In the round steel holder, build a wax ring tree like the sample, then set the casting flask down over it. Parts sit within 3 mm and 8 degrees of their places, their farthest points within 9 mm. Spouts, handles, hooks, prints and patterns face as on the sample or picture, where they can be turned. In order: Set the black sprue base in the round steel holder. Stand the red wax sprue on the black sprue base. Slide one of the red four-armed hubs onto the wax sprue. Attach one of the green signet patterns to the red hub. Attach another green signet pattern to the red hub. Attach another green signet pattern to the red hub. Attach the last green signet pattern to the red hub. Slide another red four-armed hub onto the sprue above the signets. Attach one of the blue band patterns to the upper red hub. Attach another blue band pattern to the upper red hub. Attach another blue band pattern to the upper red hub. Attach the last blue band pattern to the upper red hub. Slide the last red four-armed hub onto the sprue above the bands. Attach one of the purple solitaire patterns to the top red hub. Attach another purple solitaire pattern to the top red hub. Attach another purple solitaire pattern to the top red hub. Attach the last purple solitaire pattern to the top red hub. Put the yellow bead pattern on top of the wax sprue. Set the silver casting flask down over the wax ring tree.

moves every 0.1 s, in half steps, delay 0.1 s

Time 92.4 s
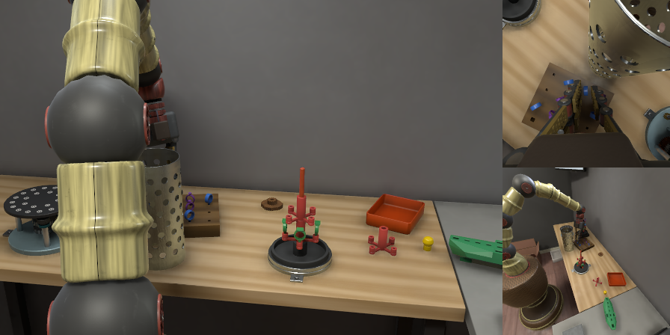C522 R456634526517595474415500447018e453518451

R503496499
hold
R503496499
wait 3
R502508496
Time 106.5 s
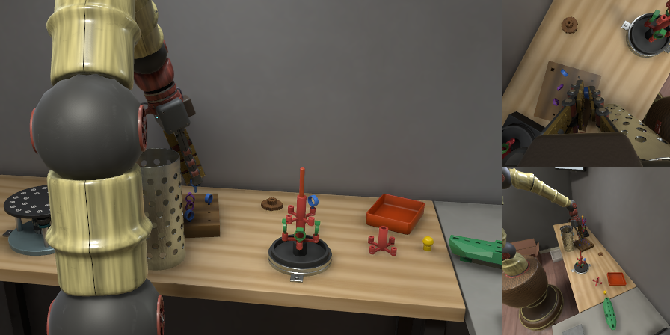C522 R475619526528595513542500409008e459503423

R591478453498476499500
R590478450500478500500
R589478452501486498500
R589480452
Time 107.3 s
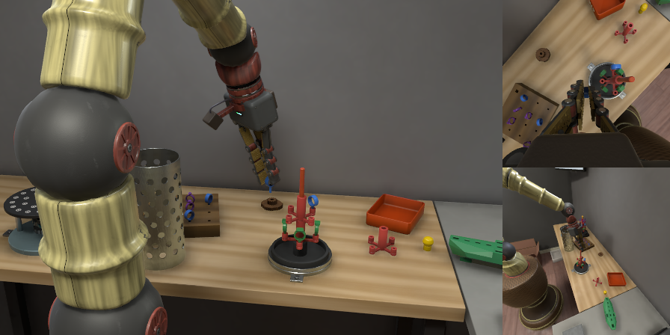C522 R513612507524595518558501419008e466498406

R529512484
R517518490
R509512495
hold
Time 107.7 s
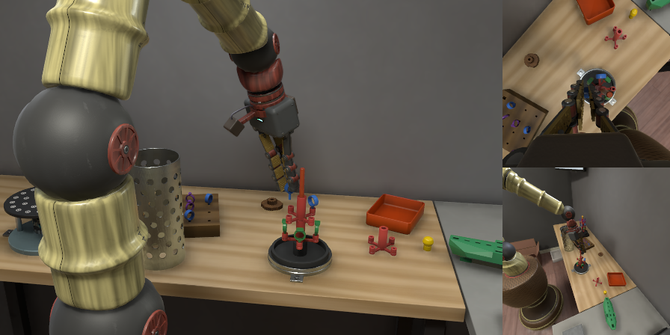C522 R519615505525595518558500419008e467499407

hold
hold
R497498497
hold
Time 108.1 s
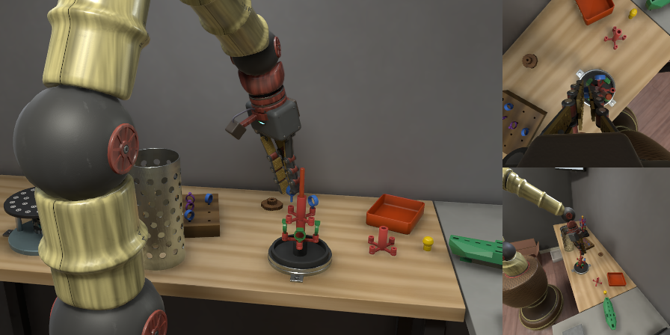C522 R519615505525595518558500419008e467499407

R495498498
Re500492504
hold
hold
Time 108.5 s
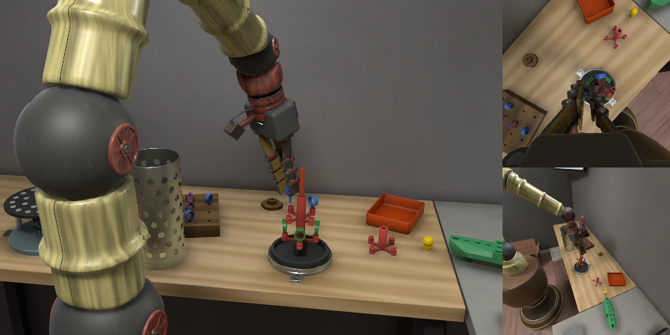C522 R518616505525595518558500419008e467498407

hold
R502500496
R502504495
R502506496
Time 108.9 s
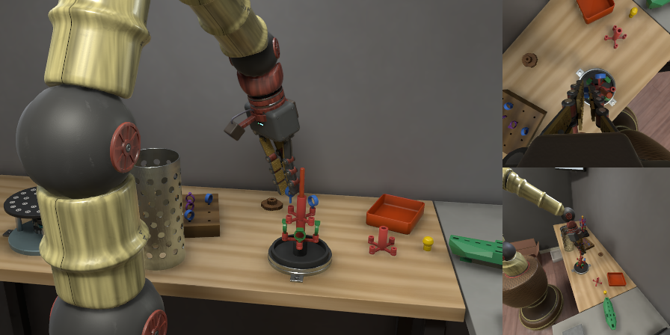C522 R519616504525595518558500419008e467498407

R501504498
R499506497
R499508497
R499510497
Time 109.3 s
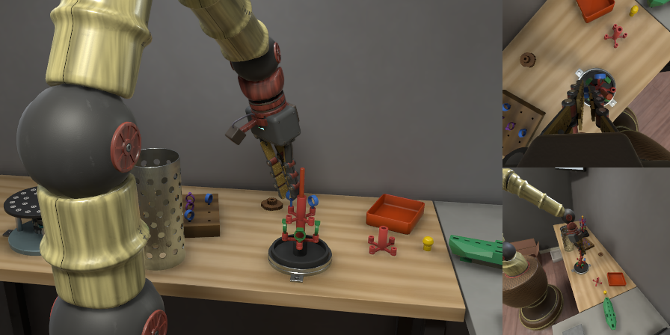C522 R519618504525595518558500419008e468499408

R499512497
R499514497
R499514497
R499510497
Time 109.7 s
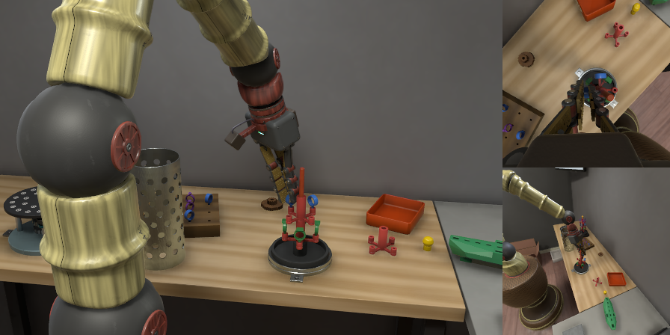C522 R519620504525595518558500418008e468499409

hold
hold
R501504498500500500510
R499500497500500500505
R499498497
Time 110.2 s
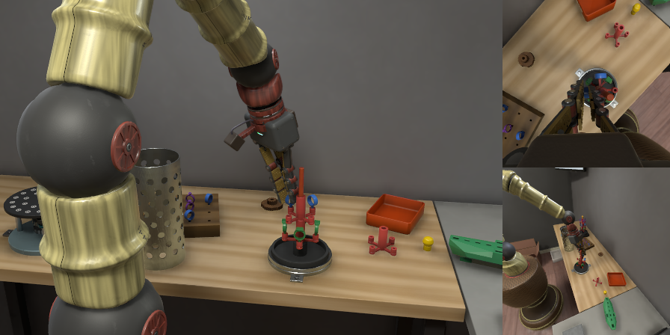C522 R519620505526595518558500418009e468499409

hold
hold
hold
hold
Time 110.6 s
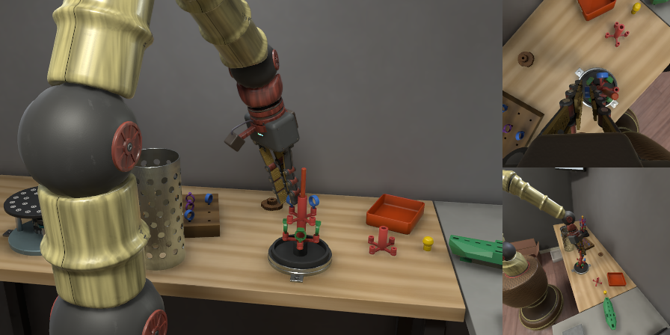C522 R519620504525595518558500418013e468499409

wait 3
R501496498
hold
R501496498
hold
hold
R495482498
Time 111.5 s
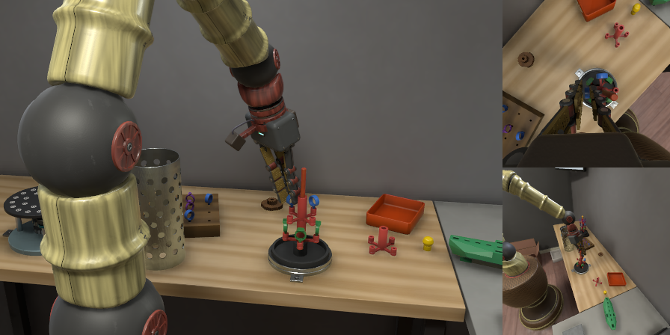C522 R519620505525595518558500418013e468499409

R488468497
R476466509
R463478525500498500500
R449496545497490501500
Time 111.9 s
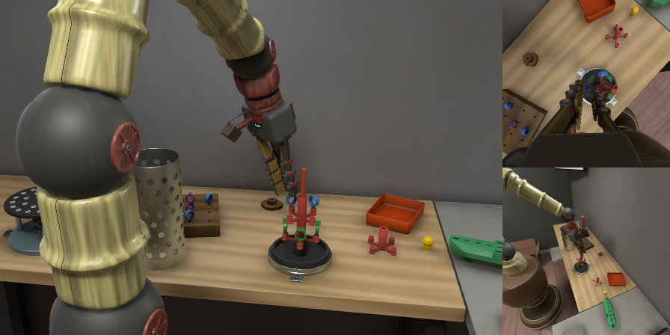C522 R516615506525595518558500419013e466499408

R440512561497482503504
R432520568498478505500
R430522569498474505500
R428522569498472505500
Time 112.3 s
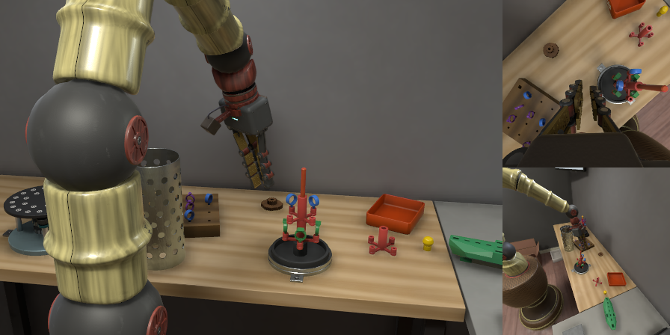C522 R502618520521596519568499427013e466501419

R428524569498472504500
R430526569498472504500
R430528569498474505500
R437528564498480504500
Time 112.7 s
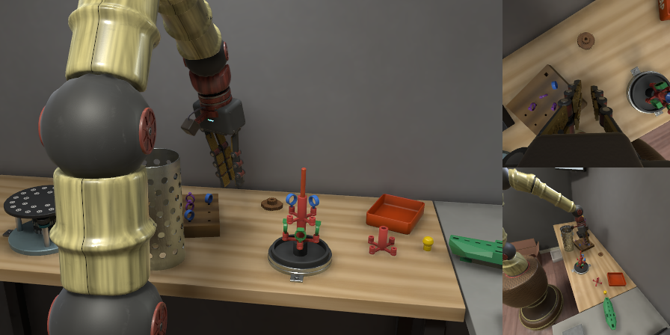C522 R487625536515597519582499443017e464507433

R448528553499486502500
R465528535501492503500
R481528518
R494518504
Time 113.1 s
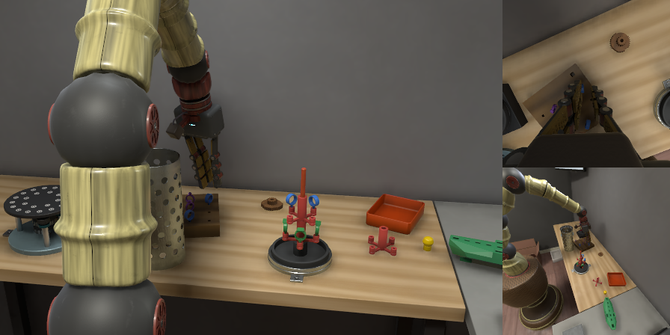C522 R477632546512598519587499450017e462512442

hold
hold
R501496498
hold
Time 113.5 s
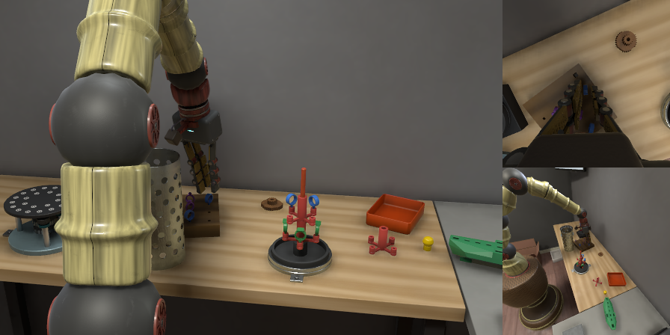C522 R476633546511597519587500450017e462512442

hold
R500496500
hold
R501496498
hold
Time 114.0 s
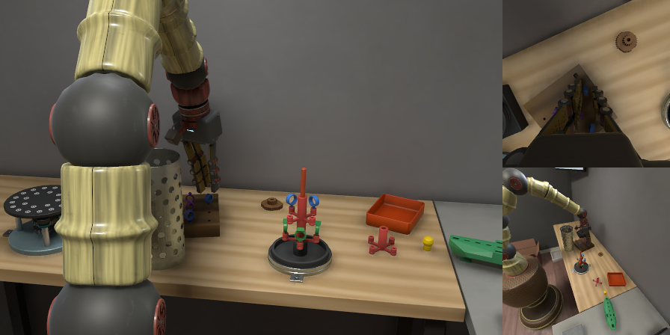C522 R477633547511597519587500450017e462512443

hold
R499508497500498500500
R497520497500496500500
R497526497
R499522497
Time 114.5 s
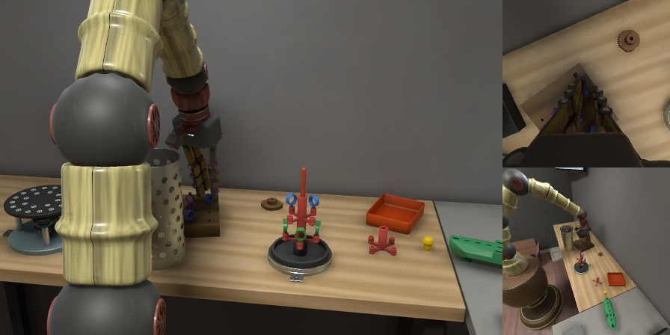C522 R476637547511597520588500452017e462513444

R501512498
hold
hold
R500496496500500500483
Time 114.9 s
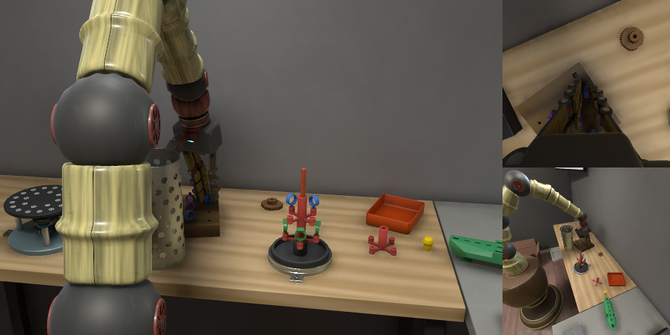C522 R476639547511597520588500452017e463514445

hold
R501498498
hold
hold
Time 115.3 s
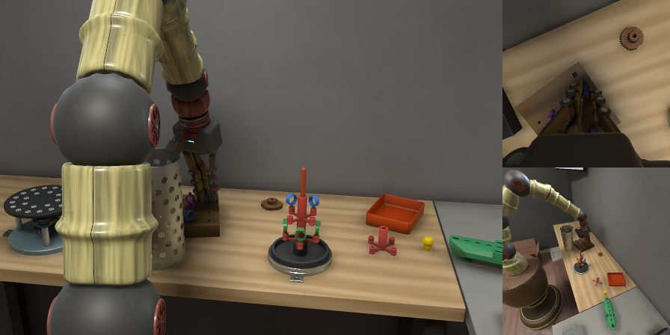C522 R476639547511597519588500452009e463514445

hold
hold
hold
hold
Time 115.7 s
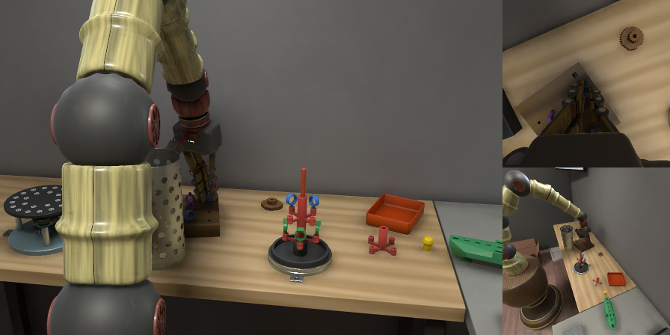C522 R476639547511597519588500452008e463514445

hold
R501484498
R501470498
R502458495500496500500
R506456487500492500500
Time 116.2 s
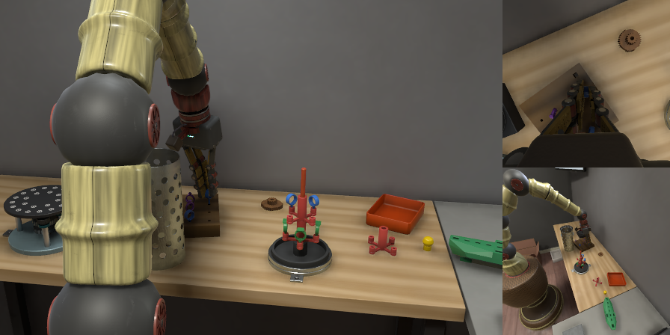C522 R476634546511597520588500453008e463512442

R517454471500482500500
R529456454500472500500
R538458445500466500500
R541462442500466500500
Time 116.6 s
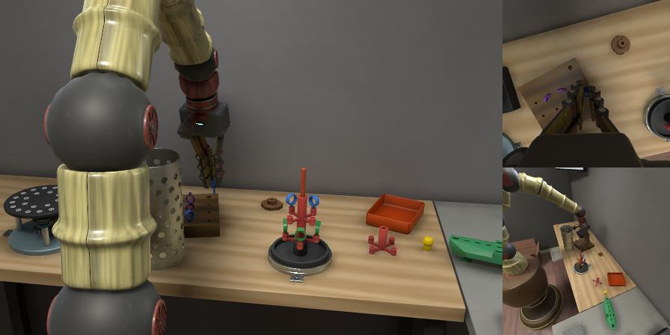C522 R482625538507597522596500471008e465506431

R543468443498466499500
R543472443498466499500
R544474441498464499500
R545476439498464499500
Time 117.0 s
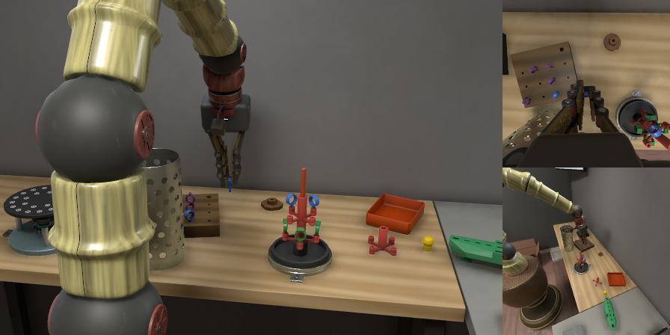C522 R491620525501597523600500496008e467502420

R546480437499466497500
R546482437499466497500
R545480439500464500500
R546482437498464499500
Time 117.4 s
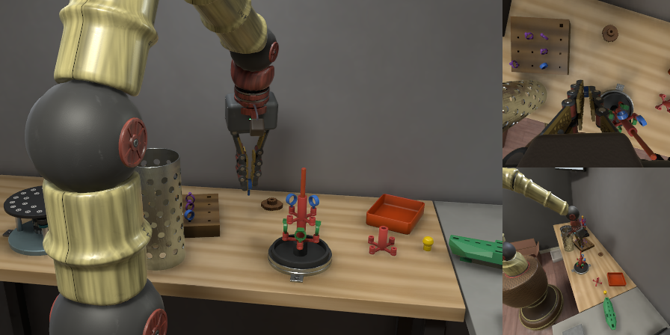C522 R501616512495597523597500523008e469499410

R546482437498466499500
R543482438498466499500
R542482440499466497500
R542486444499468497500
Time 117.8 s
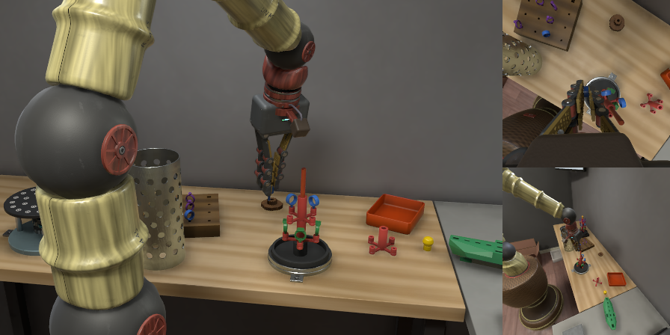C522 R511612499489597520588500547008e470498404

R537494457498476499500
R527502473498484499500
R518514493498490499500
R511520505
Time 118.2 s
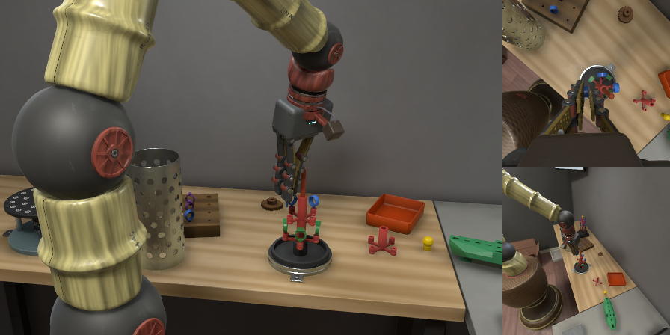C522 R518613493486597518581500559008e472498404

R504514506
hold
hold
hold
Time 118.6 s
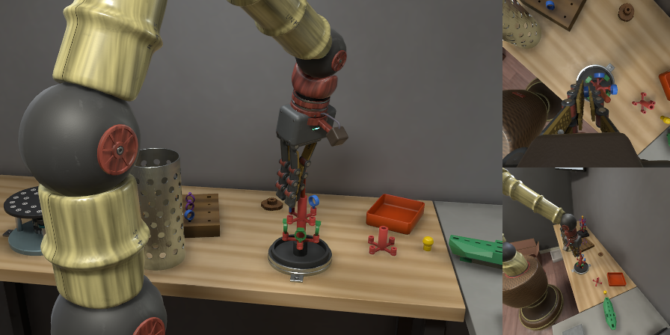C522 R518615494487597518581500559008e473499406

hold
hold
hold
R497496497
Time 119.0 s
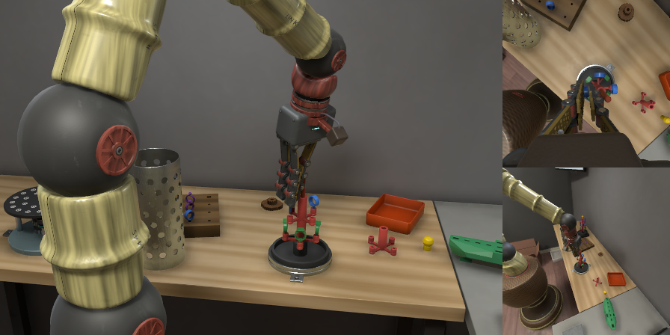C522 R518615494487597518581500559008e473499406

hold
hold
hold
R499500497
R499504497
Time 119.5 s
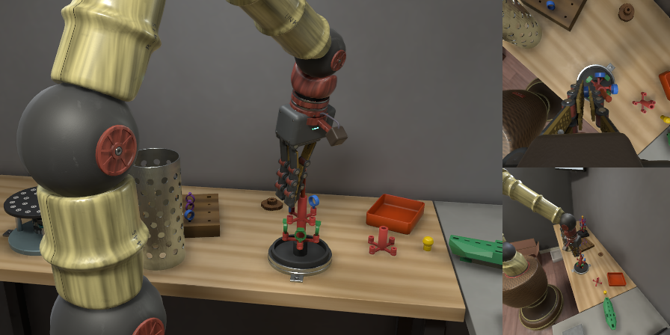C522 R518615494487597518581500559008e473499406

R499506497
R498508499
R496508498
R497508497
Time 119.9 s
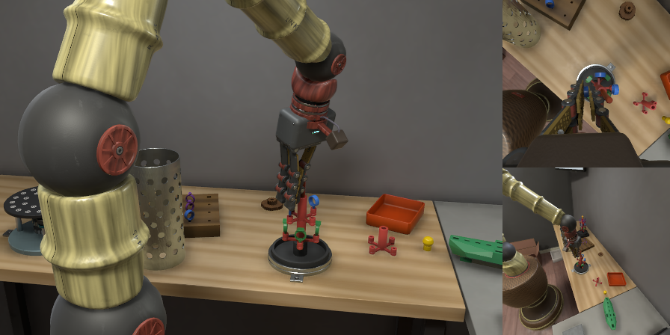C522 R518618494486597518581500559008e474499407

R499508497
R499512497
R498514499
R498514499
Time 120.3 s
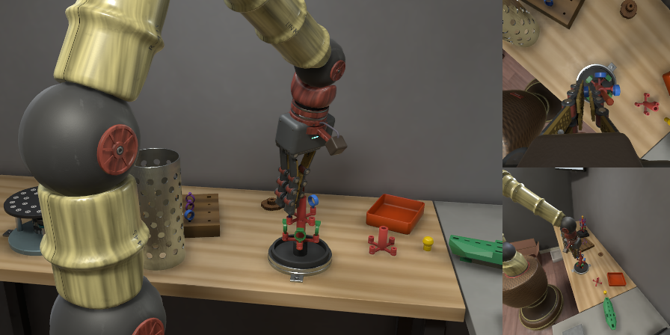C522 R518620494487597518581500559008e474500408

R499510497
hold
hold
R498504499500500500510
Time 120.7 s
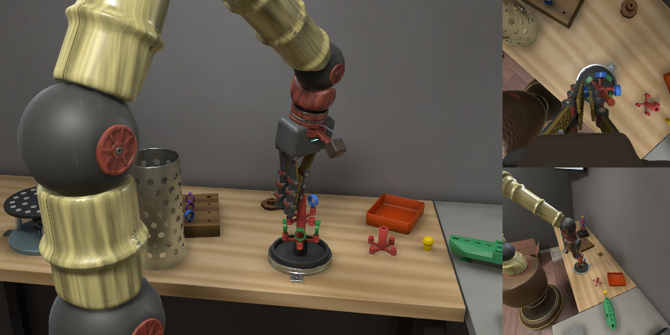C522 R518620494487597518581500559008e474500408

R497500497500500500505
hold
hold
hold
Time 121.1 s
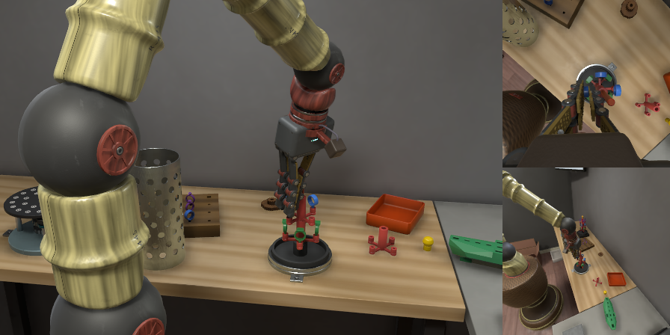C522 R518621493487597518581500559011e474500407

R498496499
hold
hold
R499496497
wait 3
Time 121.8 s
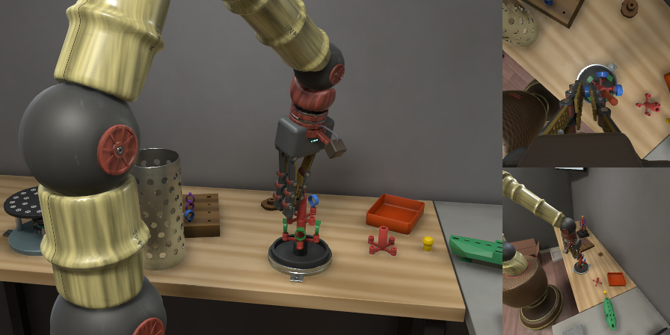C522 R518620494487597518581500559013e474500407

R499482493
R498466490500498500500
R485462489500490500500
R470468493500480500500
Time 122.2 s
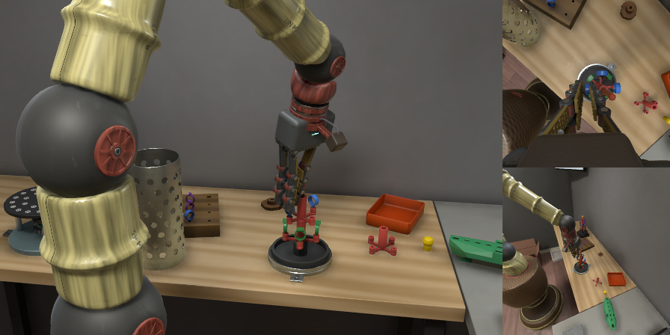C522 R517615492486597518579500562013e472499405

R459478504500472500500
R454490515502466501500
R453498521501464503500
R456502524501464503504
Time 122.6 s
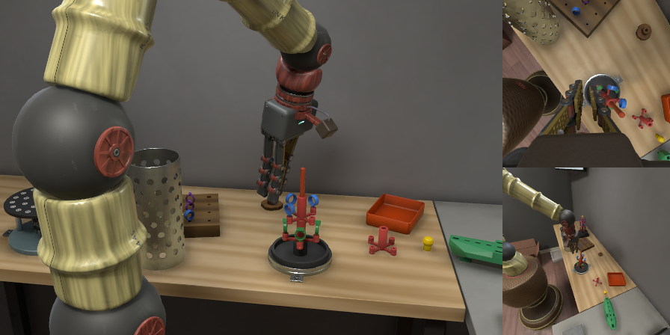C522 R508613495482597515562500578013e471499406

R459504523501464503500
R459506523501464503500
R458506525501464503500
R460510526501464503500
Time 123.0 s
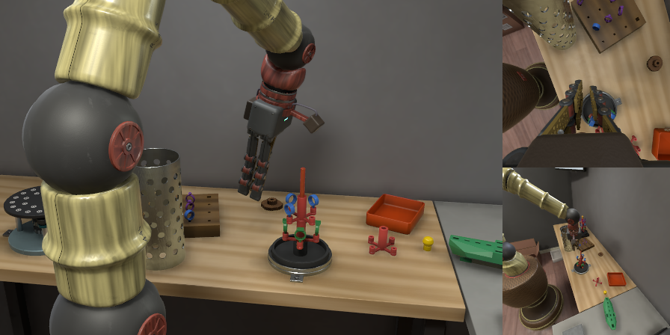C522 R499615501477597509538501592017e472500412

R461512529503464503500
R462512527501464503500
R462510527502464501500
R462512527502464501500
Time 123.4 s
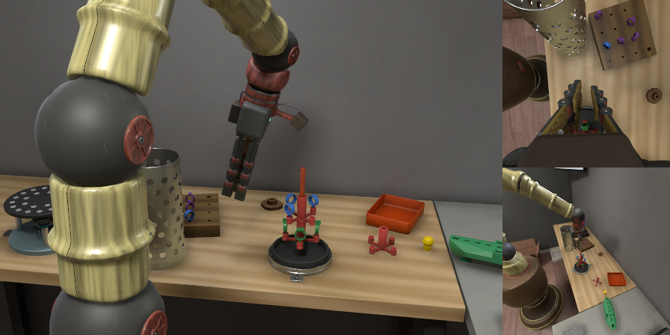C522 R491618508474597502511501599017e473503420

R464514528501464503500
R464514528501464503500
R464514528501464503500
R464514528501464503500
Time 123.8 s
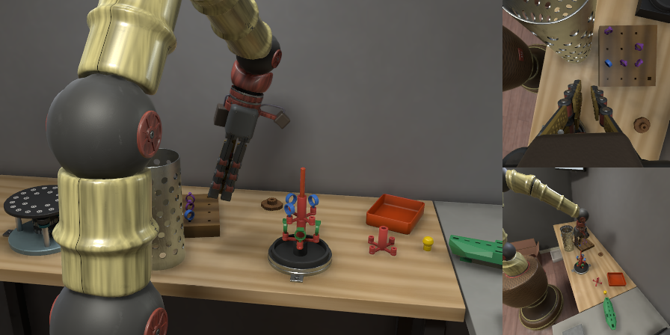C522 R483622514473596495484500599017e473506429

R464516528501466503500
R464516526499466502500
R464516526499464502500
R462516527501464503500
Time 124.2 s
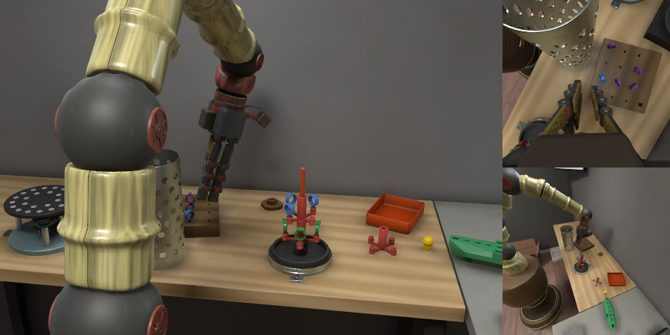C522 R475626521474596487458501591017e471511439

R463518525501464503500
R466520522499466502500
R476524515499472502500
R484526511502482501500
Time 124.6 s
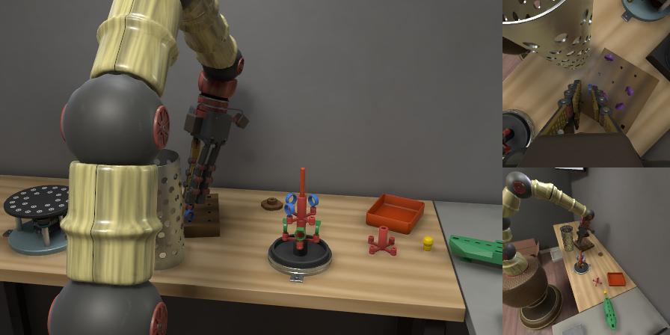C522 R468631526477595480436501577017e469516448

R493516501502492501500
Re499502517
R501496498500500500500
hold
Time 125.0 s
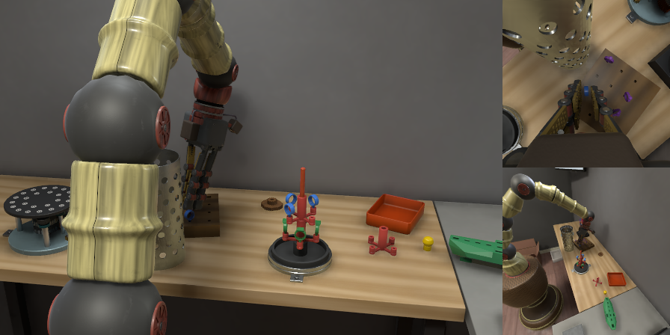C522 R468634527477595479433500575017e469517450

hold
R499510497
R498520495500498500500
R500524496
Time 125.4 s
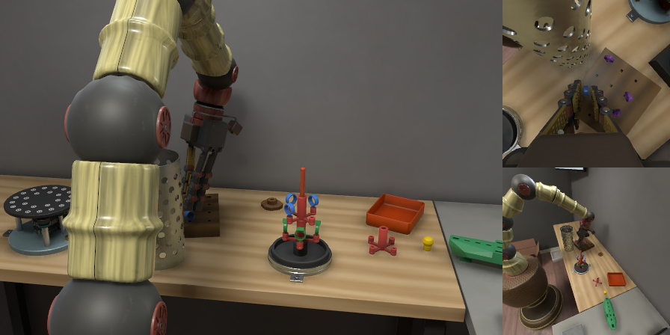C522 R467636527477595479433501574017e469518451

R501520498
R501512498
hold
hold
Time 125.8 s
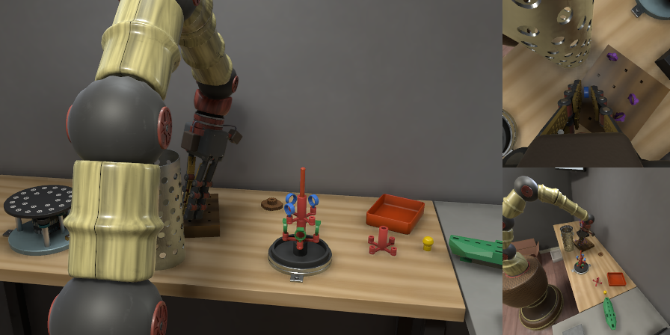C522 R468640527477595479433501574017e469519452

R499496497502500501483
hold
hold
hold
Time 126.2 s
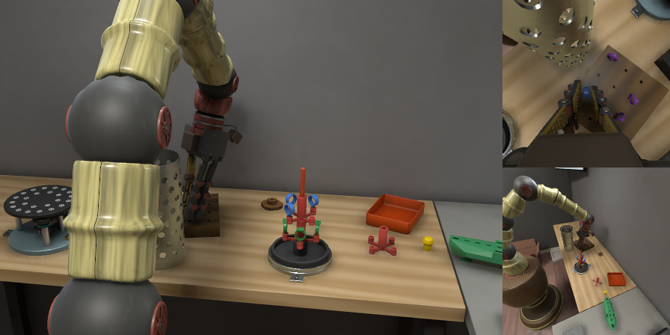C522 R468640527477595479433500574017e469519452

hold
hold
hold
hold
